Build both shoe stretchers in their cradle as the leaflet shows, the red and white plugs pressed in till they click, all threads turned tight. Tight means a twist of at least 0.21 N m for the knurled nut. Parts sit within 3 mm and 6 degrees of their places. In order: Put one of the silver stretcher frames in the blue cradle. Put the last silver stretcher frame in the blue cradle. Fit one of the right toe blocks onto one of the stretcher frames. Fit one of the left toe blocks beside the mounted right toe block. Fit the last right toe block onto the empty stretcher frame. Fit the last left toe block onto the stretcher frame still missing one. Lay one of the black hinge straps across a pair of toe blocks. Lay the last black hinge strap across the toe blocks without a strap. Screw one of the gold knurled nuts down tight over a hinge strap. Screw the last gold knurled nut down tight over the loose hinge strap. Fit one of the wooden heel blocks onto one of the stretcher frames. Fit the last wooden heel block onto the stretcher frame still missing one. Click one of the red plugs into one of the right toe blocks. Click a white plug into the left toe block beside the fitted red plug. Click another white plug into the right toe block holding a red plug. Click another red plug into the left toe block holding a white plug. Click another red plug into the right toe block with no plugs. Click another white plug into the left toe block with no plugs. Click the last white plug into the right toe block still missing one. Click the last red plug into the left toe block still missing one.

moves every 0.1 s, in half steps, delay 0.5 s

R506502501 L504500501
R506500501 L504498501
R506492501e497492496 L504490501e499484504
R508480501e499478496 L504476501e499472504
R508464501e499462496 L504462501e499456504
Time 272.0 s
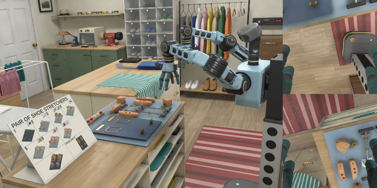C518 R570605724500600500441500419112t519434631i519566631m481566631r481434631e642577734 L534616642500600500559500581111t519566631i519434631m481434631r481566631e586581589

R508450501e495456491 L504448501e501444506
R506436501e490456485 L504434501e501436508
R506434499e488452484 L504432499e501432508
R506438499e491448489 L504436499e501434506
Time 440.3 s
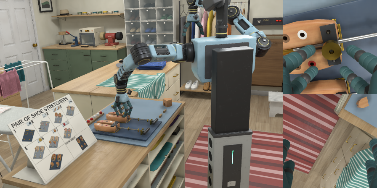C518 R586558755500600500400500491112t519434631i519566631m481566631r481434631e643530710 L464662657500600500582500443040t519528631i519472631m481473631r481525631e501562607

hold
L504500503
hold
hold
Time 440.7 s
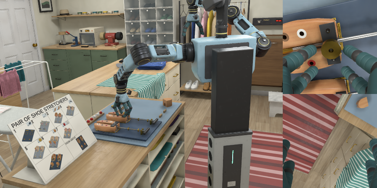C518 R586558755500600500400500491112t519434631i519566631m481566631r481434631e643530710 L464662657500600500582500443037t519527631i519473631m481473631r481526631e501562607

hold
hold
L504500503
L506498503
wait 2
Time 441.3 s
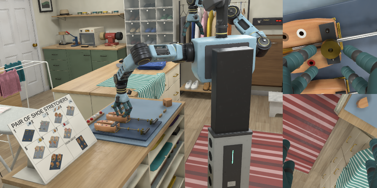C518 R586558755500600500400500491112t519434631i519566631m481566631r481434631e643530710 L464662657500600500582500443037t519527631i519473631m481473631r481526631e501562607

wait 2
L503502504500502500500t500497499i500504499m500504499r500496499
L503502504500500500500t500491498i500513497m500513497r500487497
L508502503500472500500t500496499i500505499m500505499r500495499
L512502500498438502500t500491498i500513497m500513497r500487497
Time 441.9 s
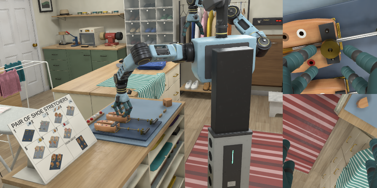C518 R586558755500600500400500491112t519434631i519566631m481566631r481434631e643530710 L464662657500600500582500443037t519527631i519473631m481473631r481526631e501562607

L520502499498400502500t500503502i500495502m500495502r500505502e510504487
L524502499500374500500t500504502i500494502m500494502
L528502504500358500500t500505501i500493502r500508502
L527502506500352500500t500502500i500497501e510506487
L527502512500348500500t500500499e507506491
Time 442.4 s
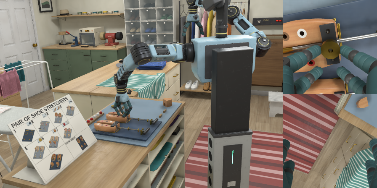C518 R586558755500600500400500491112t519434631i519566631m481566631r481434631e643530710 L465662657500600500591500458022t519520630i519482629m481484629r481515629e501562607

L524502515500350500500t500498500i500502500m500501500r500498500e505508493
L522502517500360500500t500495499i500508498m500507498r500493498e503510494
L518502517500380500500t500495500i500506499m500505500r500495500e503510494
L512502514500420500500t500495500i500505500m500504500
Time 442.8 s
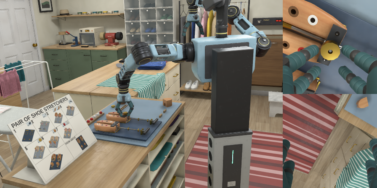C518 R586558755500600500400500491112t519434631i519566631m481566631r481434631e643530710 L468662657499600500595501530033t519525632i519475632m481477631r481523631e502561606

L507502509500462500500t500494498i500510497m500508497r500491497
L502502502498508500500t500485494i500524489m500522490r500477490
L500502498498542500500t500477488i500537479m500533481r500467480
L497500494498572500500t500476488i500537477m500527483r500473482e507498491
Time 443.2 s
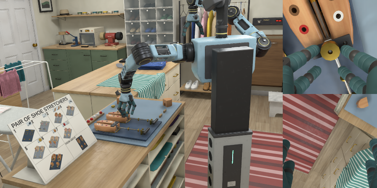C518 R586558755500600500400500491112t519434631i519566631m481566631r481434631e643530710 L471662659500600500551500586024t519520631i519480631m481481631r481518631e502562606

L495500493500588500500t500475487i500539476m500524484r500476484
L493500493500592500500t500475488m500524485
L493500495500584500500
L494500497500560500500
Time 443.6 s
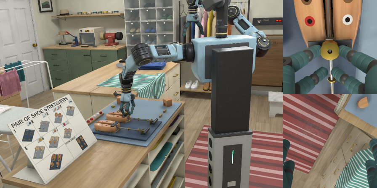C518 R586558755500600500400500491112t519434631i519566631m481566631r481434631e643530710 L471662659500600500550500587019t519518630i519482630m481494626r481505626e502562606

L498500500
hold
hold
hold
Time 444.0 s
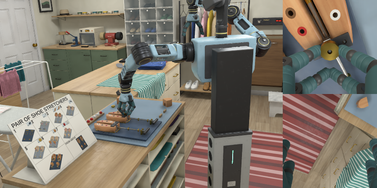C518 R586558755500600500400500491112t519434631i519566631m481566631r481434631e643530710 L469662657500600500585500552019t520517630i519482630m481495626r481505626e502561606

hold
Lt499481492i501531485m500518489r500481489
Lt499493498i500511496m500506497r500493497
Lt500501500i500499500m500499500r500501500
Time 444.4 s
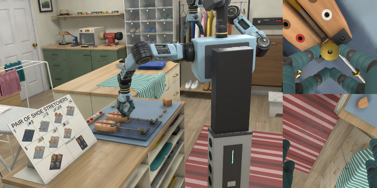C518 R586558755500600500400500491112t519434631i519566631m481566631r481434631e643530710 L469662657500600500590500544019t521518630i519482630m481495626r481505626e502561606

L504500503t500503500i500497500m500497500r500503500
Lt500504500i500495500m500496500r500505500
Lt499506500i500494500m500488502r500512502
Lt498506500i500496500m500486503r500514503
Lt498502500m500487503r500512503
Lm500492502r500508502
L503500504e508508489
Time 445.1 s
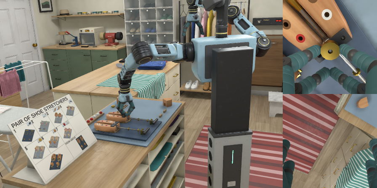C518 R586558755500600500400500491112t519434631i519566631m481566631r481434631e643530710 L469662657500600500590500544027t521522630i519478631m481492627r481508627e502561606

L503496504t500499501m500497501
L503486504r500502501
L504476503
L504466503
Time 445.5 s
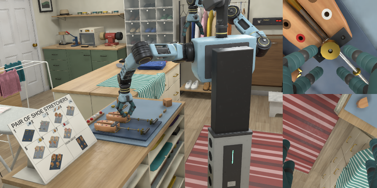C518 R586558755500600500400500491112t519434631i519566631m481566631r481434631e643530710 L469662657500600500590500543035t519526630i519475631m481478630r481522630e502561606

L504462503
L503472504
L503484504
hold
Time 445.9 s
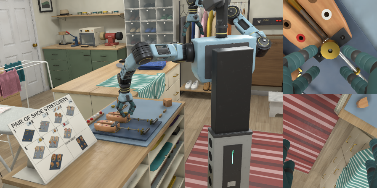C518 R586558755500600500400500491112t519434631i519566631m481566631r481434631e643530710 L469660657500600500590500543034t519525631i519475631m481475631r481525631e503561605

hold
hold
hold
B501500500
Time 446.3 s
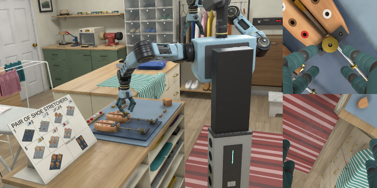C518 R586558755500600500400500491112t519434631i519566631m481566631r481434631e643530710 L469655657500600500590500543034t519525631i519475631m481475631r481525631e505559604

B508499500
B522498499
B535496498
B544496499
B545497500
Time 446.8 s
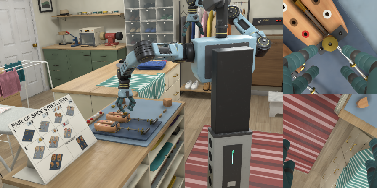C518 R586558755500600500400500491112t519434631i519566631m481566631r481434631e643530710 L469655657500600500590500543034t519525631i519475631m481475631r481525631e505558604

B539497500
B526496497
hold
hold
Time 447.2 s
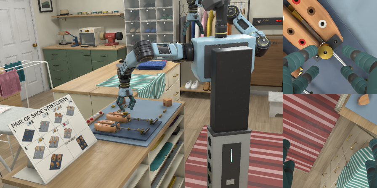C518 R587558763500600500400500491112t519434631i519566631m481566631r481434631e644531722 L469655666500600501590500543034t519525631i519475631m481475631r481525631e504559617

hold
R508504497
hold
hold
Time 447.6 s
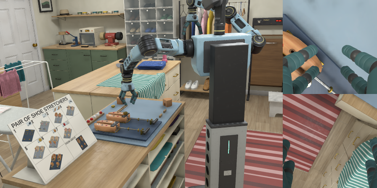C518 R589559784500600499400500492112t519434631i519566631m481566631r481434631e642529731 L471654686500600498591501542034t519525631i519475631m481475631r481525631e505559628

hold
hold
hold
hold
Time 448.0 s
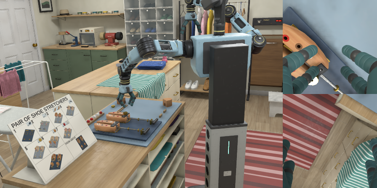C518 R587557776500600501400500491112t519434631i519566631m481566631r481434631e642530731 L469655680500600501590500543034t519525631i519475631m481475631r481525631e505559627

hold
hold
hold
hold
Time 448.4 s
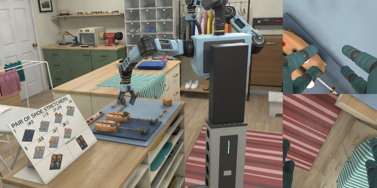C518 R587558779500600500400500492112t519434631i519566631m481566631r481434631e642530731 L470655682500600500590500543034t519525631i519475631m481475631r481525631e505559628

L492504513t500501500m500499500
L479506534
L456512577500498500500
L434518616500496500500e425544591
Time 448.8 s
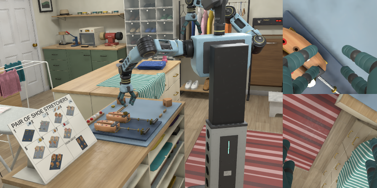C518 R587558779500600500400500491112t519434631i519566631m481566631r481434631e642530731 L470655682500600500591500543034t519525631i519475631m481475631r481525631e505559628

L418522647e418554618
L412522660502496502500
L410520664502496502500
L414516658502494502500
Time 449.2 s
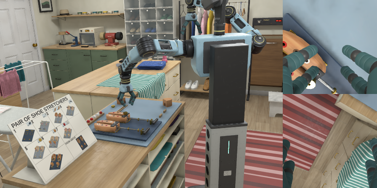C518 R587558779500600500400500491112t519434631i519566631m481566631r481434631e642530731 L467655686500600500590500543035t519526631i519475631m481475631r481525631e501561631

L430514632
L449514598
L470518559
L486522526
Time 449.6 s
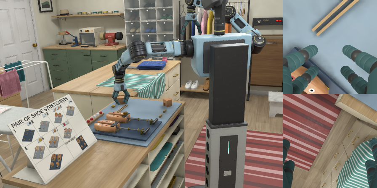C518 R587558779500600500400500491112t519434631i519566631m481566631r481434631e642530731 L455659706501600499590499544035t519526631i519475631m481474631r481525631e488569651

L495518507
hold
L500504498502500502500
hold
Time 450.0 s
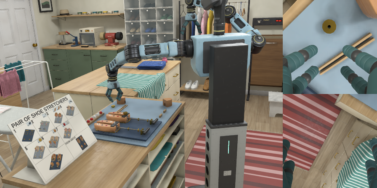C518 R587558779500600500400500491112t519434631i519566631m481566631r481434631e642530731 L444661726501600499589499546035t519526631i519475631m481474631r481525631e484575671

hold
hold
hold
hold
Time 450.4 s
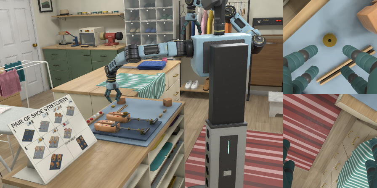C518 R587558779500600500400500491112t519434631i519566631m481566631r481434631e642530731 L442663728500600500589500546035t519526631i519475631m481474631r481525631e484575673

L503500496
L501500494
L501500492
hold
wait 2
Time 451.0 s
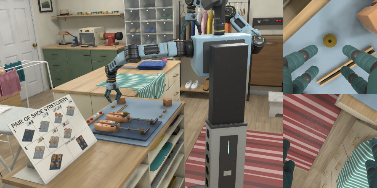C518 R587558779500600500400500491112t519434631i519566631m481566631r481434631e642530731 L442663728500600500589500546035t519526631i519475631m481474631r481525631e484575673

hold
L502516500
L504532503
L504546503
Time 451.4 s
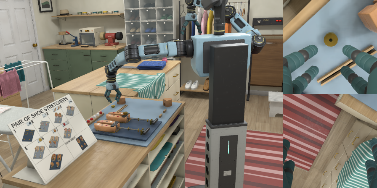C518 R587558779500600500400500491112t519434631i519566631m481566631r481434631e642530731 L442663727500600500589500546035t519526631i519475631m481474631r481525631e484575672

L504550501
L502544498
L502536498
L502526498
L502522498t500494500i500504500m500505500r500494500
